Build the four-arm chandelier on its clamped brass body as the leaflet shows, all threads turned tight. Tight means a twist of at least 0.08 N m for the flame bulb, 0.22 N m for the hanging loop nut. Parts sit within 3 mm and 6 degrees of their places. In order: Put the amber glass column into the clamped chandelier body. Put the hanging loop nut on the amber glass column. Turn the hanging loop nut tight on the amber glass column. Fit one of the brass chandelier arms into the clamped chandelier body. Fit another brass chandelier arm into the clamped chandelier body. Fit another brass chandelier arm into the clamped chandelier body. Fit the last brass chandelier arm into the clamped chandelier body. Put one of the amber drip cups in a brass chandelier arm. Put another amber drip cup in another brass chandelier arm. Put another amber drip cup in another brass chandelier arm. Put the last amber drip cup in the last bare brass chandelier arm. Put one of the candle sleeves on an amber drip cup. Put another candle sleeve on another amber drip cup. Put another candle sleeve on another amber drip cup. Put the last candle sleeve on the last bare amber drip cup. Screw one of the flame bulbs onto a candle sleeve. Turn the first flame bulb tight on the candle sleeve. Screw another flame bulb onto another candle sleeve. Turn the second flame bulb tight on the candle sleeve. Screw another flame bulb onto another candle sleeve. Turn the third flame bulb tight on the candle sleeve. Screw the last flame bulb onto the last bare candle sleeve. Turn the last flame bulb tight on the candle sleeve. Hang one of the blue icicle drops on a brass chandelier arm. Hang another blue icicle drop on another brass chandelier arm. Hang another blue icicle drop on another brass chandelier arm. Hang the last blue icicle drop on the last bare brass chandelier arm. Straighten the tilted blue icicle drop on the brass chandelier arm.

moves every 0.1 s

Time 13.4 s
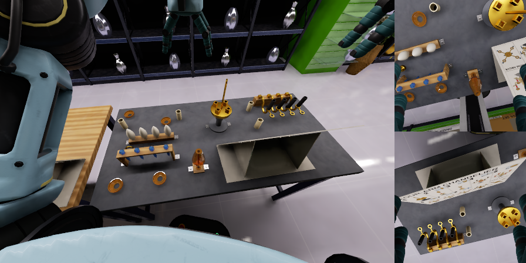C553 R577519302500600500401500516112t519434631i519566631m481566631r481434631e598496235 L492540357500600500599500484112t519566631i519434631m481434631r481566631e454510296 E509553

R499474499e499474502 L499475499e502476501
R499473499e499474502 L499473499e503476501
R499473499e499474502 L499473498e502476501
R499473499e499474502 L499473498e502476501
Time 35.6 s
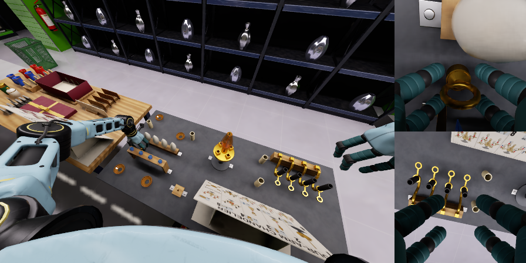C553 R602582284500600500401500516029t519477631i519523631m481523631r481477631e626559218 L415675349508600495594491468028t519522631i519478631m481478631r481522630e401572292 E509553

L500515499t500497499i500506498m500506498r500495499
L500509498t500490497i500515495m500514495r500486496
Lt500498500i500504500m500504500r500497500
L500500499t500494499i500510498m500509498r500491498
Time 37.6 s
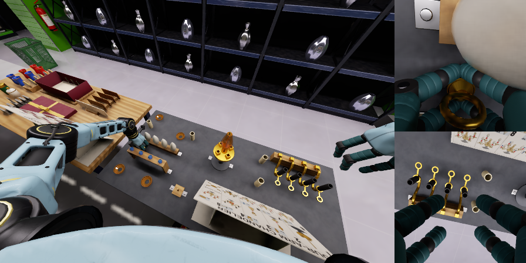C553 R602582284500600500401500516029t519477631i519523631m481523631r481477631e626559218 L416678349507600495594492468000t519505629i519494630m481495630r481506631e404575293 E509553

L500475499
L499465499
L500461499e484474496
L501458499
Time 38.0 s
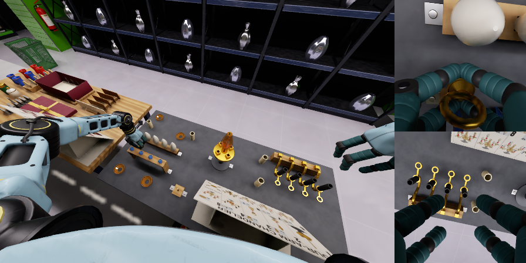C553 R602582284500600500401500516029t519477631i519523631m481523631r481477631e626559218 L416666350507600496595492468000t520505629i519494630m481495630r481506631e398568291 E509553

L505456498500497500500
L516453497500489500500
L529452496499480500500
L542454494499472500500
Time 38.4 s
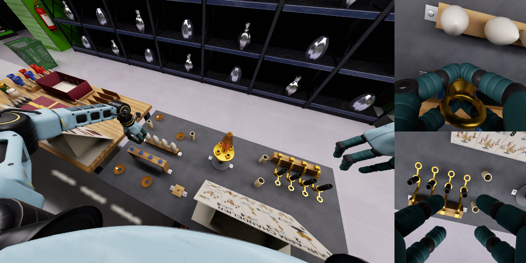C553 R602582284500600500401500516029t519477631i519523631m481523631r481477631e626559218 L423650349507600497598492483000t520505629i519494630m481495630r481506631e392559288 E509553

L550457493499467500500
L554461492499462500500
L556464492499459499500
L557467492500455499500
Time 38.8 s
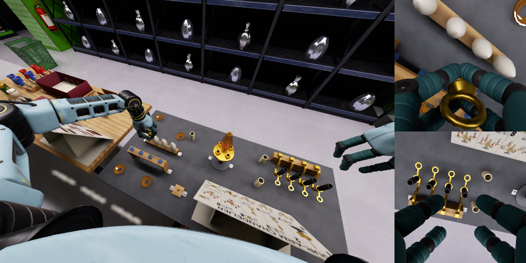C553 R602582284500600500401500516029t519477631i519523631m481523631r481477631e626559218 L442636346508600501595492530000t520505629i519494630m481495630r481506631e392554289 E509553

L558468492500453499500e517487517
L558469492500451500500
L559469491499449500500
L559470491499448499500
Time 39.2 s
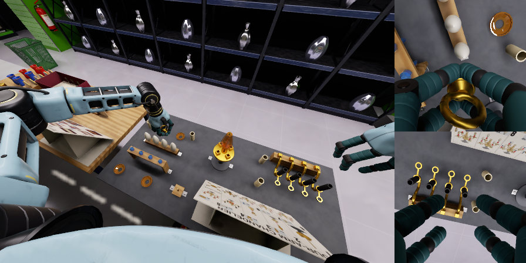C553 R602582284500600500401500516029t519477631i519523631m481523631r481477631e626559218 L463625344506600505560492579000t520505629i519494630m481495630r481506631e399550295 E509553

L559470491500447499500
L558471491500447499500e541487523
L558471491500447500500e546486522
L559472490500448500500e551486520
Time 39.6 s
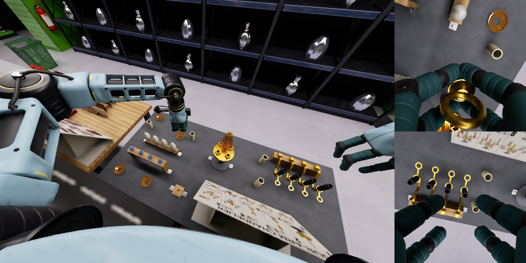C553 R602582284500600500401500516029t519477631i519523631m481523631r481477631e626559218 L484615341501600508500492600000t520505629i519494630m481495630r481506631e413545303 E509553

L559472490500449499500e554487517
L559472490500451499500e556488513
L559473491500453499500e557487508
L559474490500456499500e560489504
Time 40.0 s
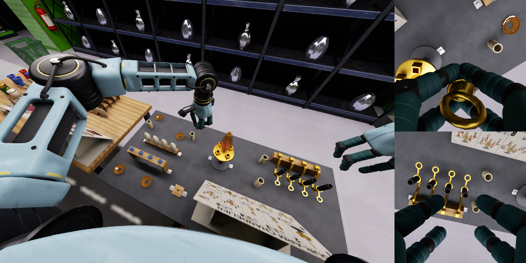C553 R602582283500600500401500516029t519477631i519523631m481523631r481477631e625559218 L505605338496600507443492582000t520505629i519494630m481495630r481506631e432540308 E509553

L560476490501459499500
L560480489501464500500
L559485489500468499500
L550491491500476499500
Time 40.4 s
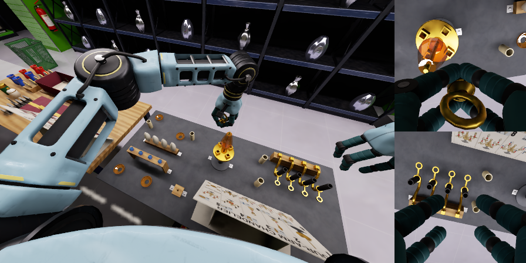C553 R602582283500600500401500516029t519477631i519523631m481523631r481477631e625559218 L527598334493600505413492549000t520505629i519494630m481495630r481506631e455538307 E509553

L537496493501483499500
L520499496501491499500
L507500498
hold
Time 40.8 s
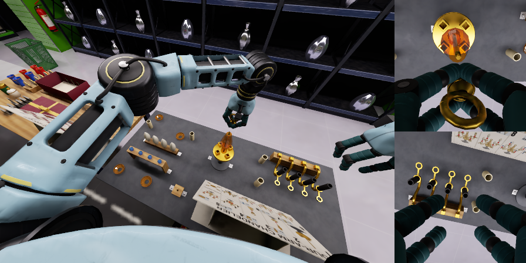C553 R602582284500600500401500516029t519477631i519523631m481523631r481477631e625558218 L534598333493600504408492539000t520505629i519494630m481495630r481506631e466539304 E509553

L498499499
hold
hold
hold
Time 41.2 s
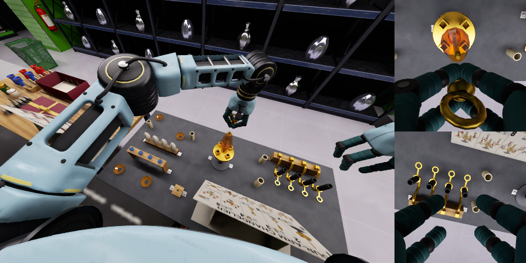C553 R602582284500600500401500516029t519477631i519523631m481523631r481477631e625559218 L535598333494600505408492539000t520505629i519494630m481495630r481506631e466539304 E509553

hold
L497499499
hold
hold
hold
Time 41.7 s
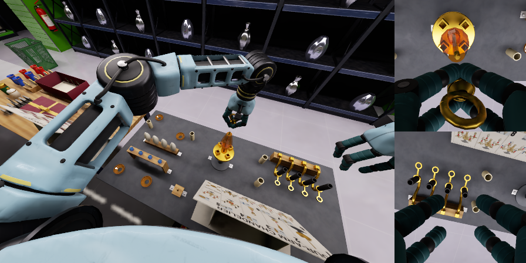C553 R602582283500600500401500516029t519477631i519523631m481523631r481477631e625559218 L534598333494600505408492539000t520505629i519494630m481495630r481506631e466539304 E509553

hold
L496506492
L494512486
L494517486
L495517491499500500500
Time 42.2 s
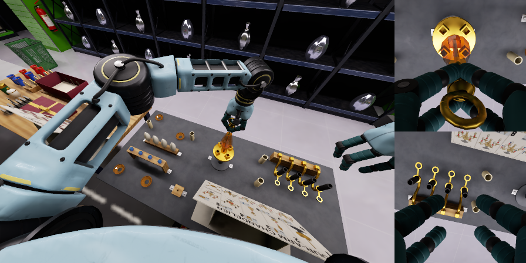C553 R602582283500600500401500516029t519477631i519523631m481523631r481477631e625559218 L533602330494600505408492539000t520505629i519494630m481495630r481506631e463539305 E509553

L497516496
L498513498
L499511499
L499509499
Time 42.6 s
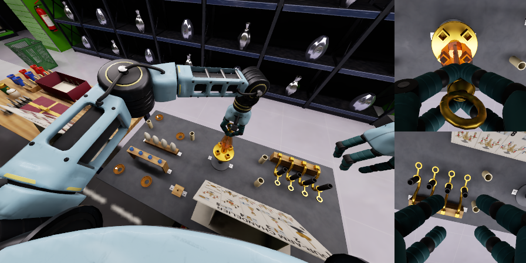C553 R602582284500600500401500516029t519477631i519523631m481523631r481477631e625559218 L533607329493600504408492539000t520505629i519494630m481495630r481506631e463542305 E509553

hold
hold
hold
hold
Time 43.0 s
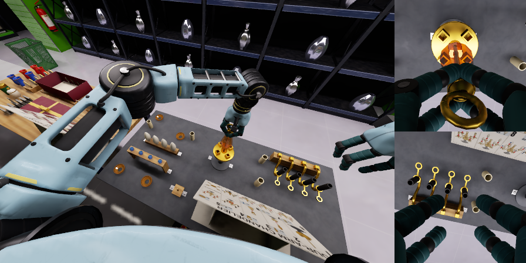C553 R602582284500600500401500516029t519477631i519523631m481523631r481477631e625559218 L533608329493600504408492539000t520505629i519494630m481495630r481506631e464542306 E509553

L498502500500512500500
L498502499500527500500
L498502499500545500500t499488494
L498502499500557500500
